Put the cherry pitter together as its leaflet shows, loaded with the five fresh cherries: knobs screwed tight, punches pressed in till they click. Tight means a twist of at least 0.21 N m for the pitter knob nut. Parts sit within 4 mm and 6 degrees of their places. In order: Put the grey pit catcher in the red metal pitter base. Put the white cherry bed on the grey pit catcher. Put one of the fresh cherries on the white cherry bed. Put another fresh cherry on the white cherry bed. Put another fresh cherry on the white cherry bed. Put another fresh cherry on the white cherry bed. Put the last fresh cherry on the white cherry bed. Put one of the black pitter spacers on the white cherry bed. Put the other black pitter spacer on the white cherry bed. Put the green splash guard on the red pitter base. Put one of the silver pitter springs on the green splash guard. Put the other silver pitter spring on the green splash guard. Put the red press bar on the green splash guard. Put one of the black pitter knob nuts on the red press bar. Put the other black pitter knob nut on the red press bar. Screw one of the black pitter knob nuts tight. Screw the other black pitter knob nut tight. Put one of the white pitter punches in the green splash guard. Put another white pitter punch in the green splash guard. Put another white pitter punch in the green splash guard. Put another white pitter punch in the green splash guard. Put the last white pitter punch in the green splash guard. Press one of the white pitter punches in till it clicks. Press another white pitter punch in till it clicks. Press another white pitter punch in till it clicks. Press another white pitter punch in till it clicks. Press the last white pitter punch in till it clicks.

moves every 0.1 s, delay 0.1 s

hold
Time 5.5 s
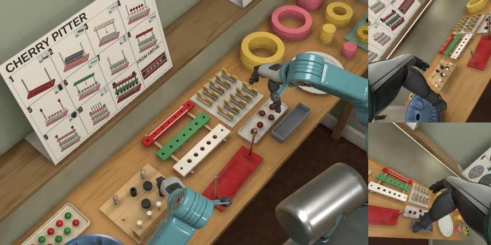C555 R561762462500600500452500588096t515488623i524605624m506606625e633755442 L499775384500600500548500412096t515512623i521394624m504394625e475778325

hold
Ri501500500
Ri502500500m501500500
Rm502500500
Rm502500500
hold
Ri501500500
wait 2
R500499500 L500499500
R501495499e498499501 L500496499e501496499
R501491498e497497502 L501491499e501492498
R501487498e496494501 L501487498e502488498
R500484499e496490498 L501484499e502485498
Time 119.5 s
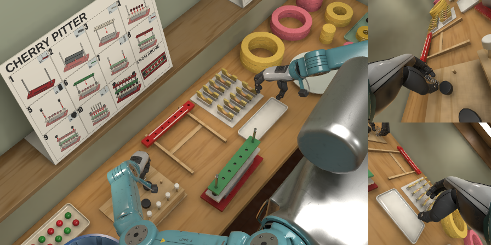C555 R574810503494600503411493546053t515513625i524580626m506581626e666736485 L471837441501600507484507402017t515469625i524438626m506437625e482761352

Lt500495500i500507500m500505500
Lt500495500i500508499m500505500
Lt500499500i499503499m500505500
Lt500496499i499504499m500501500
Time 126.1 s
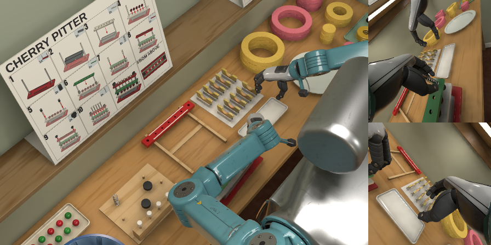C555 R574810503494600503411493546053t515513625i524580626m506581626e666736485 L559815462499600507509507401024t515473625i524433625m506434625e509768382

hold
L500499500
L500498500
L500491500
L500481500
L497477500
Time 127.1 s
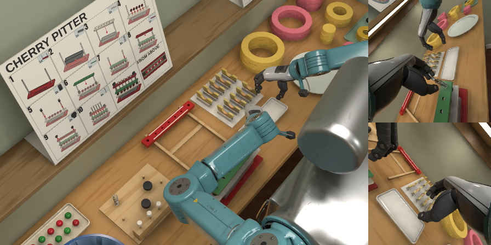C555 R575810503494600503411493546053t515513625i524580626m506581626e666736485 L555806462499600507509507401024t515473625i524433625m507434625e505764383

L445499500
L443500498
L443501496
L444502493
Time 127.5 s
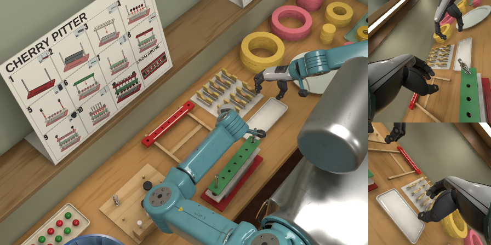C555 R574810503494600503411493546053t515513625i524580626m506581626e666736485 L534805462500600507509507401024t515473625i524433625m507434625e493760374

L444504491
L444504488e480490473
L445505485e481489473
L446507482
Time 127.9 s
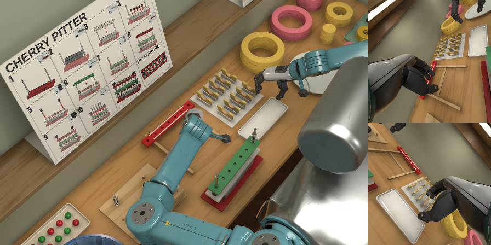C555 R574810503494600503411493546053t515513625i524580626m506581626e666736485 L510806458500600507509507401024t515473625i524433625m507434625e484757363

L448508478
L450509474
L453511470
L456513467
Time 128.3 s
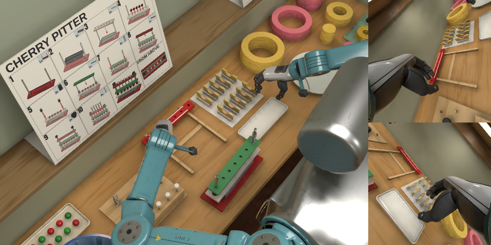C555 R574810503494600503411493546053t515513625i524580626m506581626e666736485 L488809449500600507509507401024t515473625i524433625m507434625e478754350

L458515465e493495469
L460518463
L462520463
L463522464
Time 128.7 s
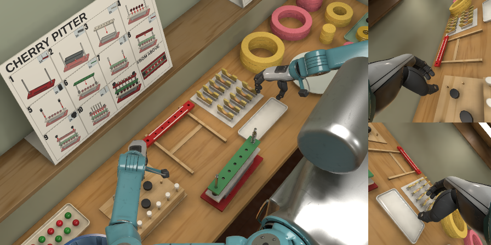C555 R574810503494600503411493546053t515513625i524580626m506581626e666736485 L470815435500600507509507401024t515473625i524433625m507433625e475753337

L464521467
L469518473
L478514481
L487509489
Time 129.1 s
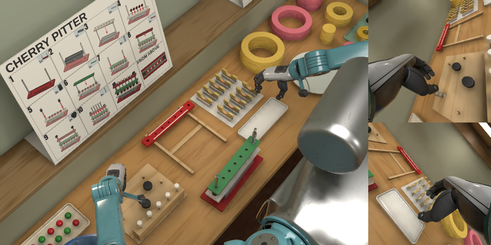C555 R574810503494600503411493546053t515513625i524580626m506581626e666736485 L455824421500600507509507401024t515473625i524433625m507434625e476754329

L494504496
L498501499
hold
hold
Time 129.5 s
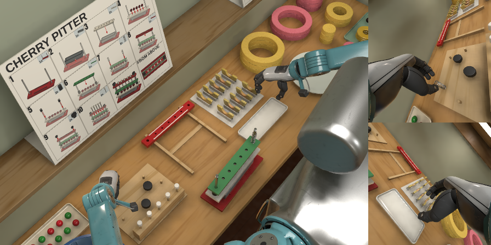C555 R574810503494600503411493546053t515513625i524580626m506581626e666736485 L452826418500600507509507401024t515473625i524433625m507434625e476755328

hold
L500508501
L500516501
L500519500
L499518500
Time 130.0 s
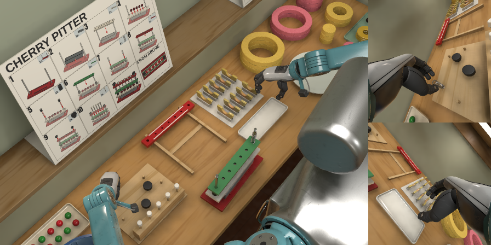C555 R574810503494600503411493546053t515513625i524580626m506581626e666736485 L452829418500600507509507401024t515473625i524433625m507434625e477757329

L500517500
L500514500
L500509500
hold
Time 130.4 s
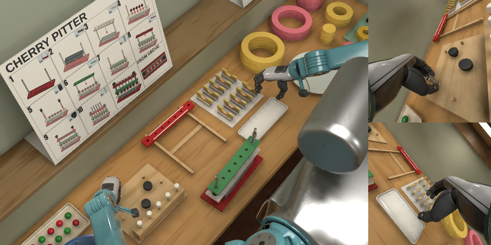C555 R574810503494600503411493546053t515513625i524580626m506581626e666736485 L452836418500600507509507401024t515473625i524433625m507434625e479761331

hold
hold
Lt500493499i500504500m500505500
hold
Lt500494500i500504500
